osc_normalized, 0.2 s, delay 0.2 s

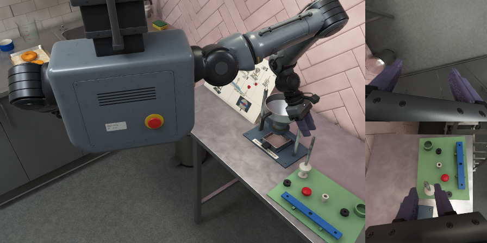R 128 -640 256, -43 -37 -82, -65 76 0, 34. L 636 204 232, 0 0 -100, 0 100 0, 94. Base. Camera -749 -36 1159, 75 -10 -66, -17 -99 -3

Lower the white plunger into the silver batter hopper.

[-0.041, -0.035, -0.075, 0.000, 0.000, 0.000, 0.28, 0.000, 0.000, 0.000, 0.000, 0.000, 0.000, -1.00, 0.000, 0.000, 0.000]
